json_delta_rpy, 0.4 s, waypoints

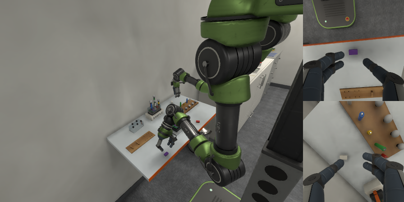R 664 -310 957, 0 0 -100, -85 53 0, 40, tips 0 -29 146, 12 28 146, -12 28 146. L 349 191 927, 0 0 -100, 19 98 0, 40, tips 0 29 146, 12 -28 146, -12 -28 147. Base. Camera -68 627 1611, 65 -56 -51, -69 -72 -9

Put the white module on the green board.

{"right": {"position": {"x": 42.4, "y": 0.8, "z": -45.0}, "thumb": {"thumb_x": 0.0, "thumb_y": -0.2, "thumb_z": -0.7}, "index": {"index_x": 0.0, "index_y": -0.5, "index_z": -0.1}, "middle": {"middle_x": 0.0, "middle_y": -0.5, "middle_z": -0.1}}, "left": {"position": {"x": 0.0, "y": 0.0, "z": -36.0}, "thumb": {"thumb_x": 0.0, "thumb_y": 0.3, "thumb_z": 0.0}, "index": {"index_x": 0.0, "index_y": 0.2, "index_z": -0.3}, "middle": {"middle_x": 0.0, "middle_y": -0.6, "middle_z": -0.7}}, "base": {"forward": 0.2, "left": 0.2, "turn_left": 0.0}}
